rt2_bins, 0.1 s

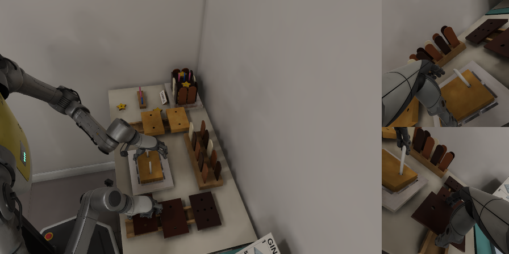R 413 -181 69, 0 0 -100, 98 -19 0, 85, tips 10 0 133, 26 101 136, 7 101 135, -11 46 62. L 525 43 82, 1 2 -100, -98 22 0, 104, tips 8 15 131, 25 -117 132, 7 -118 133, -11 -118 129. Base. Camera 314 -623 1105, 34 56 -75, 90 -44 8

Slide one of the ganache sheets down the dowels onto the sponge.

0 139 137 138 128 128 128 85 128 128 128 128 128 128 128 128 128 128 128 128 136 144 130 128 128 128 0 128 128 128 128 128 128 128 128 128 128 128 128 128 128 128
